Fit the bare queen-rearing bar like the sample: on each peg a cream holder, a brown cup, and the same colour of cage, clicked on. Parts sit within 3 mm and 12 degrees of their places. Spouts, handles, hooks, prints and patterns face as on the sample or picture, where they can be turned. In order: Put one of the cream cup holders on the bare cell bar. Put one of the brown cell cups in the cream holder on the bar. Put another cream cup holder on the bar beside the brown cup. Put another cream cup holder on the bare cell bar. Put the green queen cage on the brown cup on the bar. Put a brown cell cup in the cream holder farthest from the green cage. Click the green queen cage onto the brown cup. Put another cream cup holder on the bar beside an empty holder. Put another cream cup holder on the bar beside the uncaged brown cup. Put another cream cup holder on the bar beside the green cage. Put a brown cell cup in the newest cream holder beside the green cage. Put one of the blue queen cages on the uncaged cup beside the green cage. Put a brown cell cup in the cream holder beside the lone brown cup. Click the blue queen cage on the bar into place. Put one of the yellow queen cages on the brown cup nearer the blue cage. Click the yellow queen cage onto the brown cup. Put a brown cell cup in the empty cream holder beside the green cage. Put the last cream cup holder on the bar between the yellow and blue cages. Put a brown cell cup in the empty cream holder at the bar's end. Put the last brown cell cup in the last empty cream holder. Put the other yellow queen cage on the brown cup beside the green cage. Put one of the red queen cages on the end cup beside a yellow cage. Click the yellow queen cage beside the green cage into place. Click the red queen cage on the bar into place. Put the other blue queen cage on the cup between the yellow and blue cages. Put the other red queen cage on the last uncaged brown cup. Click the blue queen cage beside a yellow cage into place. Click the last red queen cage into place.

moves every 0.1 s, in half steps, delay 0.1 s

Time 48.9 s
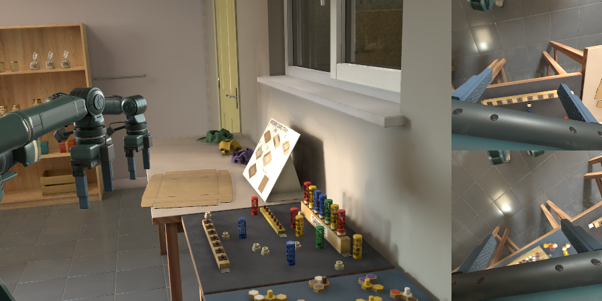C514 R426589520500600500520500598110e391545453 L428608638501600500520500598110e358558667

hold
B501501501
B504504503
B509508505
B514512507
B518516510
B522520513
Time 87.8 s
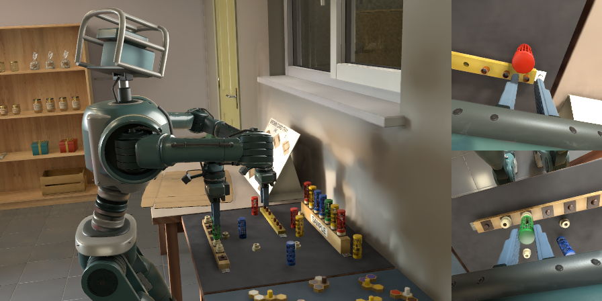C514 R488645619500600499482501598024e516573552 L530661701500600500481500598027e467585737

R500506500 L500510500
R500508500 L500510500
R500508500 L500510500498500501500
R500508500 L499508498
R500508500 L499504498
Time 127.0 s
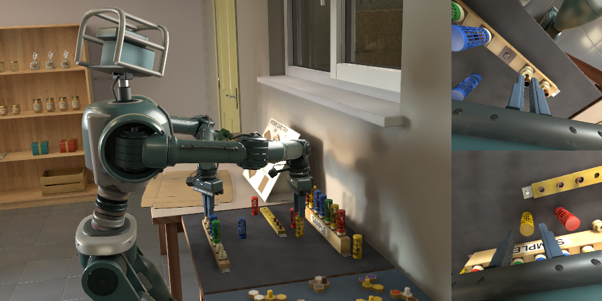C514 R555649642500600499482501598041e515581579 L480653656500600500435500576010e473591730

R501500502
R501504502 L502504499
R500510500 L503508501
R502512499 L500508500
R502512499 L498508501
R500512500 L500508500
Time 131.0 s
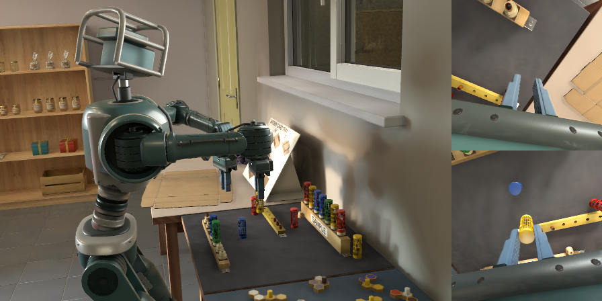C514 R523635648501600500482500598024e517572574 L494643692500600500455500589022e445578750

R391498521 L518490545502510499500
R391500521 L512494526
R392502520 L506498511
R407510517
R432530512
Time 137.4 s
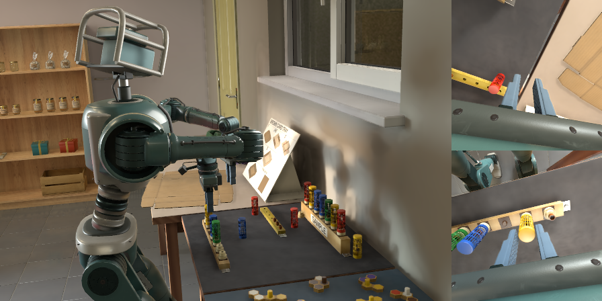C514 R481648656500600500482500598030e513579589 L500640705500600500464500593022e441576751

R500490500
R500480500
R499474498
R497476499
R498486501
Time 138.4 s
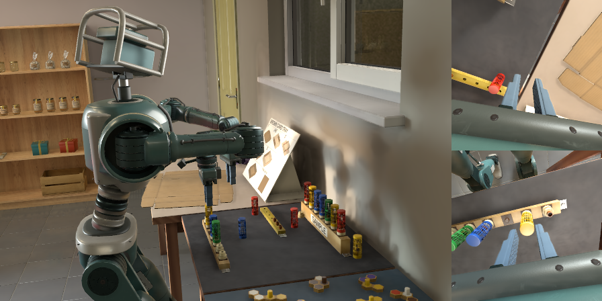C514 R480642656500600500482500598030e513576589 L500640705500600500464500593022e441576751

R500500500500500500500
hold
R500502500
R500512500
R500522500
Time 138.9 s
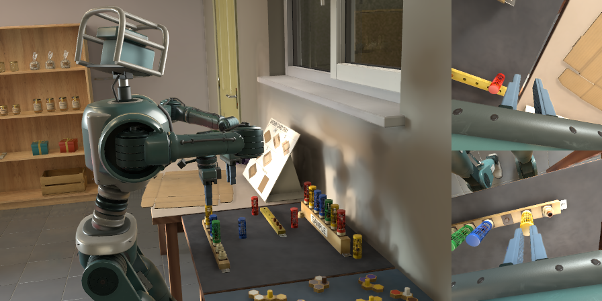C514 R480643656500600500481500598012e513576589 L500640705500600500464500593022e441576751

R501522502
R498524501
R500528500
R500532500
hold
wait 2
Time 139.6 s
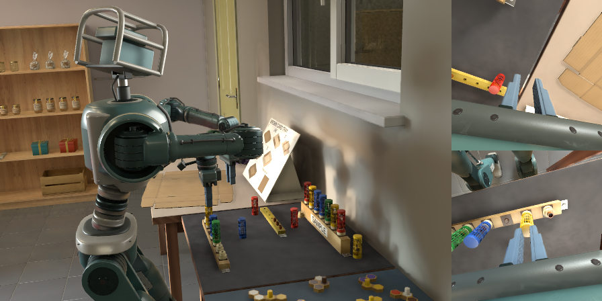C514 R481644656501600500481500598012e513577589 L499640705500600500464500593022e441576751

R504500500500500500516
R513470500
R538456498
R558466494
R579498491
R593524491
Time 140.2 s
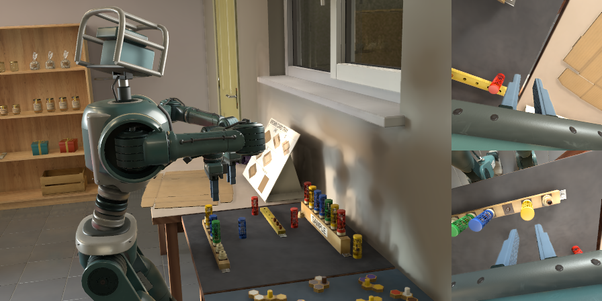C514 R488638655501600500481500598028e514573585 L499640705500600500464500593022e441576751

R599536490
R602536490
R603538489
R605540488
R602538490
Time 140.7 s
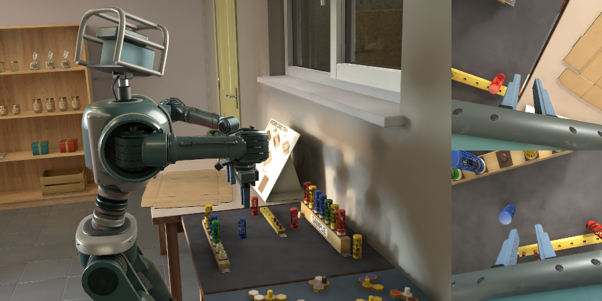C514 R511645653500600500481500598028e516578578 L499640705500600500464500593022e441576751

R600538491
R585540493
R562540493
R535536497
R513528500
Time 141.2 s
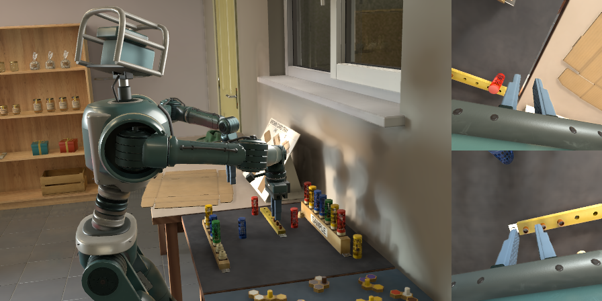C514 R538656650499600500481500598028e515584580 L500640705500600500464500593022e441576751

R503516501
hold
hold
hold
hold
R502506499
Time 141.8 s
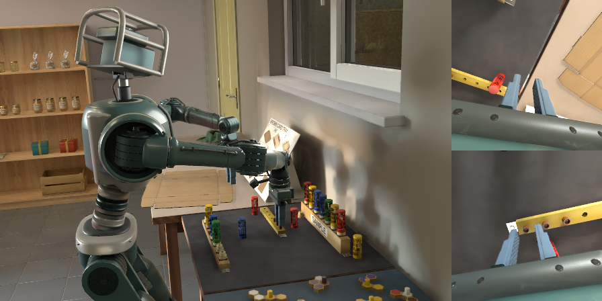C514 R540660650500600500481500598028e514586581 L500640705500600500464500593022e441576751

R502514499
R499520498
R500518500
R500510500
hold
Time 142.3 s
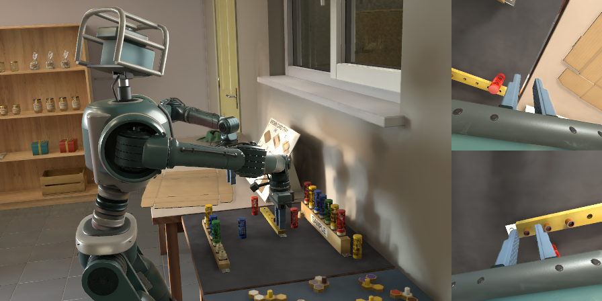C514 R540663650500600500481500598028e513588582 L500640705500600500464500593022e441576751

hold
hold
R500500500500502500481 L500500500500500500513
hold
hold
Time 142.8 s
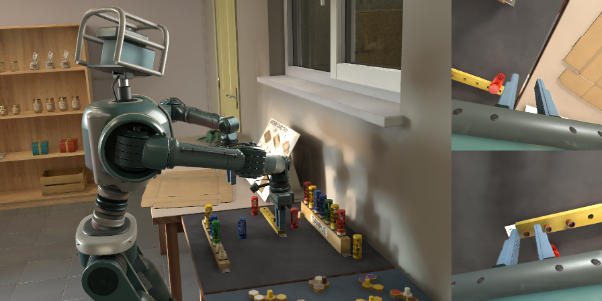C514 R540664650500600500482500598021e513588582 L500640705500600500464500593033e441576751

hold
R500500500500500500497
hold
R500490500 L510502497
R500472500 L525506491501502497500
R497454495500498500500 L548510483502504492500
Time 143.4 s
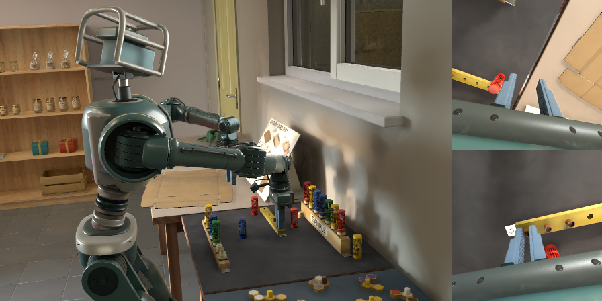C514 R540663650500600500482500598010e513588582 L500640705500600500464500593035e441576751

R487440489500496500500 L573514476504506486500
R470440473498490501500 L592518468505508484500
R445450453498484501500 L600520466505510484500
R427462437500478500500 L604520464505510484500e575512457
R418470428501476502500 L605518463505510484500e569510456
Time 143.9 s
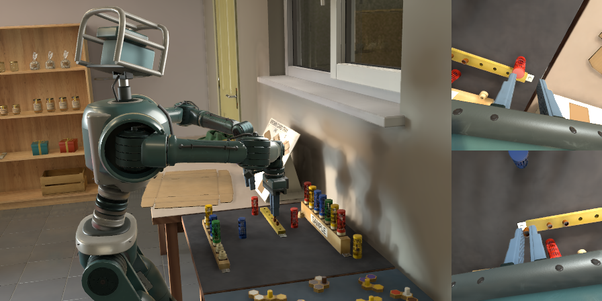C514 R533649644500600499475501597010e517579572 L520644699511599503469501595035e457580744

R416476429499476503500 L602518465504510482500e562510455
R413478429499474503500 L600520466504508482500
R415478428498474501500 L593524470505508484500
R414478426498474501500 L584534470504508486500
R420480432501476502500 L573542474504506486500
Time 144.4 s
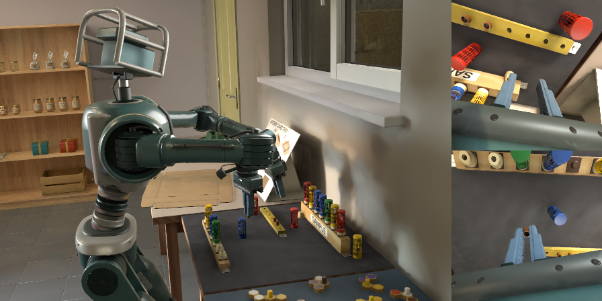C514 R511642625501600500453500588010e516574551 L547650689526597505477501597035e474584731

R428486439501480502500 L562546480503506489500
R444500451499484503500e489494467 L542542486502504492500
R459520466498488501500 L521534493
R469540476498490501500 L506522499
R472558479499492503500 L501512502
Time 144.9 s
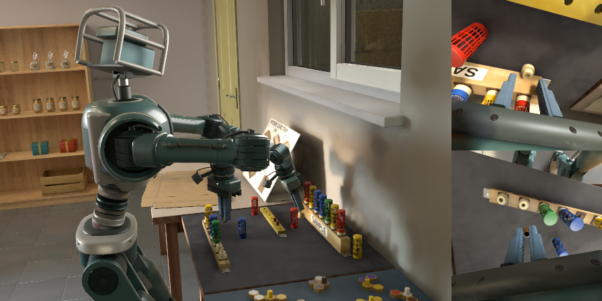C514 R495640611500600500440500580010e513572539 L561660684533594506482500598035e482590720

R480556484501494502500
R488544491
R496526497 L500498500
hold
hold
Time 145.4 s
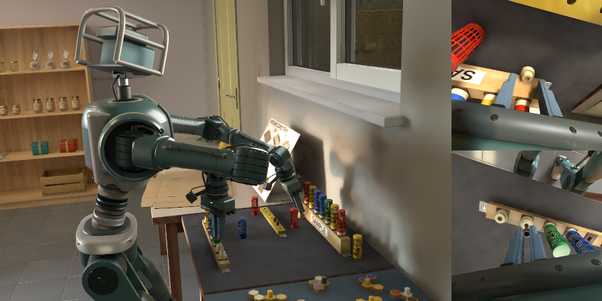C514 R490653607500600500435500576010e512579537 L561662685533594507481500598035e482590720

hold
R502502499 L500502500
R502504499 L498506501
R502506499 L498508501
R500508500 L498508501
R500508500 L500510500499500498500
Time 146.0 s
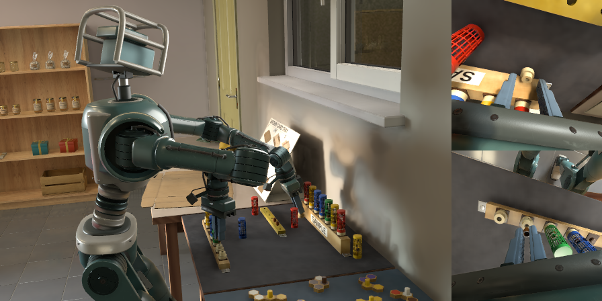C514 R490654607500600500435500576010e512580537 L561663685533594507481500598035e482591720

R500508500 L500510500
R500508500 L498508501
R500508500 L500508500
R500508500 L500506500
R500510500
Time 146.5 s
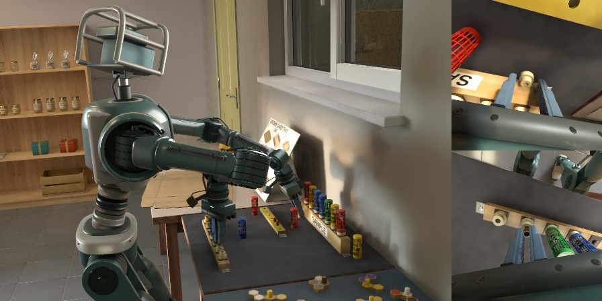C514 R490656607500600500435500576010e512581537 L561665685534594506481500598035e481592720

R500510500 L500500500
R500508500
R500508500
R500508500
R500510500
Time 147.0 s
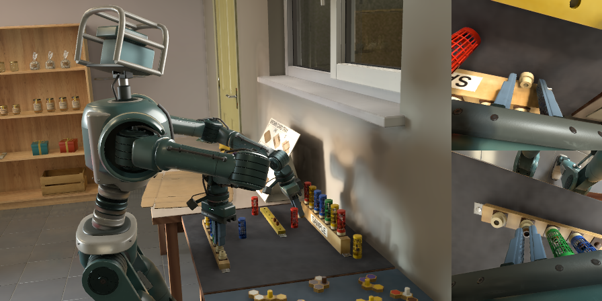C514 R490658607500600500435500576010e512582537 L561665685534594506481500598035e481592720

hold
hold
R500500500
hold
hold
hold
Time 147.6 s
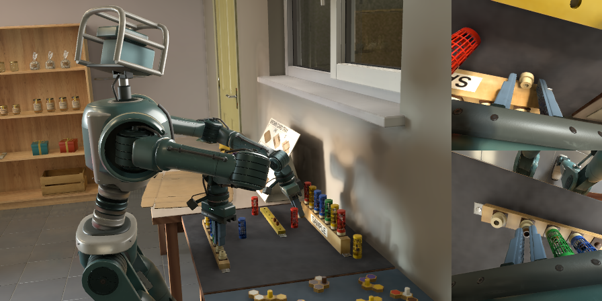C514 R490658607500600500435500576010e512582537 L561665685534594506481500598035e481592720

R500500500500500500517 L500500500500500500478
hold
hold
hold
hold
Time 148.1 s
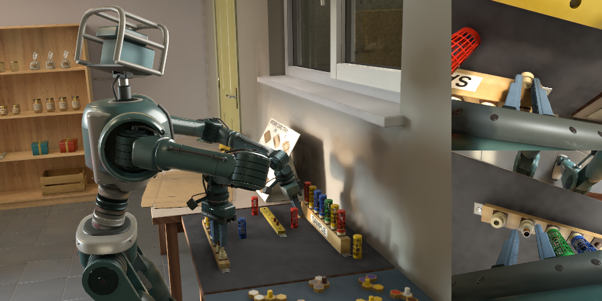C514 R490658607500600500435500576027e512582537 L561665685534594506481500598016e481592720

hold
L499494498500502500496
L495478498
L485458492500508500500
L464442481500518500500
L447438474501522502500
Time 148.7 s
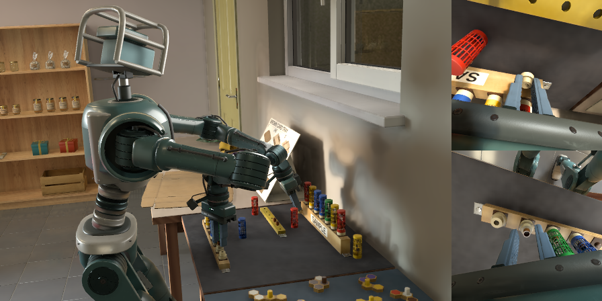C514 R490658607500600500435500576027e512582537 L558659683535594505486500599016e480590722

L446440472501524502500
L446454472499524503500
L445476471498524501500e481482524
L440492469500528500500
L427498462500534500500
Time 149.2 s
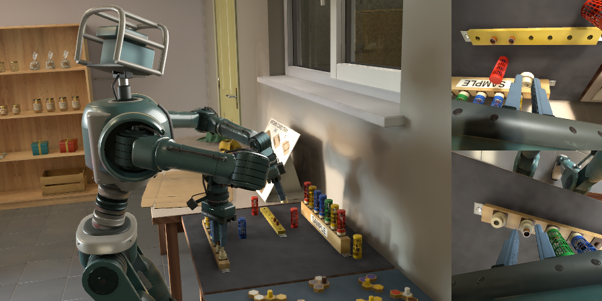C514 R490658607500600500435500576027e512582537 L545647676535594498506500600016e475584730

R500494500 L418502458499536503500
R500476500 L415502457499536503500
R503454501 L414500455498538501500
R503432501 L415500457500538500500e484498513
R507426508500502500500 L416500459500538500500e490494507
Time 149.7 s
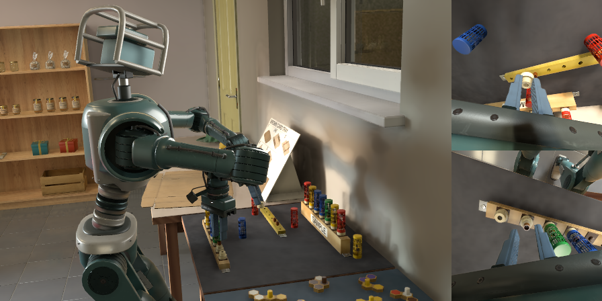C514 R491651607500600500435500576027e512579537 L522647664532594486542500591016e468584736

R522436524499506498500 L415500457501538502500
R539460543498512501500 L416500459499536503500
R558488562498518501500 L415500457498538501500
R570508574500522500500 L415502457498538501500
R574522578500522500500 L416506459501538502500
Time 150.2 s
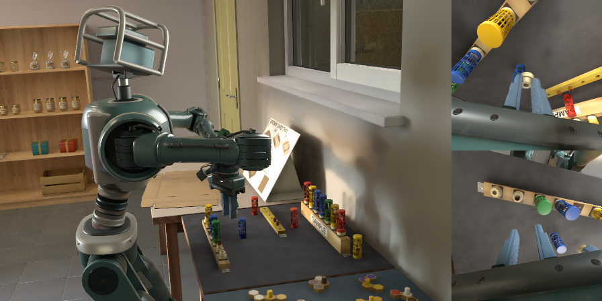C514 R500640617500600499444500583027e515572543 L499647653525594476571500571016e466584738

R574528578500522500500 L423512462500534500500e513510486
R574530578501522497500 L437526468500528500500
R572530579501522497500 L456536478498520501500
R574530578501522497500 L476536490
R575532580501524497500 L492526498
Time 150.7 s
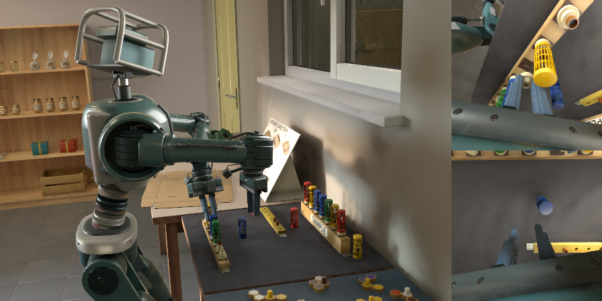C514 R520646638499600499462501593027e517577562 L483653644517594470586500551016e469589734

R574534578501524497500 L499512498500500500500
R566536571502520499500 L500504500
R557540558502516499500
R540540540499512498500
R522536520
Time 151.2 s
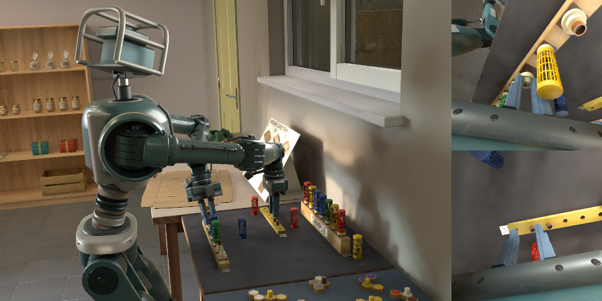C514 R535654655499600500479500598027e513584585 L482656644517594470586500550016e468591734

R508528507501502497500
R503516501
hold
hold
hold
R502504499 L502502499
